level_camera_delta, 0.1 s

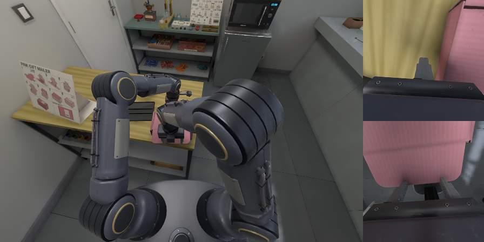R -42 595 302, 1 100 1, 100 -1 -3, 75. L -44 642 550, 0 99 14, -3 14 -99, 0. Base. Head 0 54. Camera 718, 0 81 58, 100 0 0

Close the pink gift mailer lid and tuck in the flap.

R500500500500500500499 L502523485500500500501 B500500500 E500499
